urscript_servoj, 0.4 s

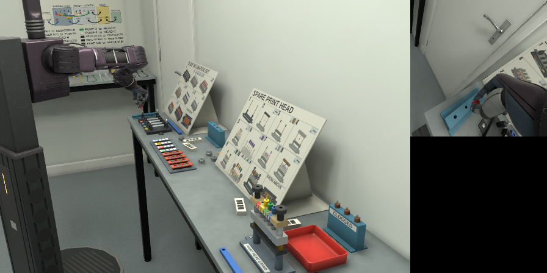R joints 87 4 -112 79 50 -68 99, 568 68 63, 0 0 -100, 99 -13 0, 0, tips 13 31 104, 14 51 105, 6 37 57, -8 33 51, -18 33 46. Torso joints 718. Base. Camera -679 -1473 559, 71 63 -33, 66 -75 -3
servoj([1.5133, 0.0753, -1.9564, 1.3815, 0.8801, -1.1825, 1.7215])
rq_move(255)
set_thumb([0.013, 0.031, 0.104])
set_index([0.014, 0.051, 0.105])
set_middle([0.006, 0.037, 0.057])
set_ring([-0.008, 0.033, 0.051])
set_little([-0.018, 0.033, 0.046])
set_torso([0.718])
set_base([0.000, 0.000, 0.0000])

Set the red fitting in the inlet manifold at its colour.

servoj([1.7077, 0.2033, -1.8825, 1.6646, 0.9974, -1.1657, 1.5174])
set_thumb([0.014, 0.041, 0.101])
set_index([0.015, 0.041, 0.102])
set_middle([0.006, 0.037, 0.054])
set_ring([-0.008, 0.034, 0.049])
set_little([-0.018, 0.034, 0.044])
set_torso([0.720])
set_base([0.000, 0.000, 0.0002])
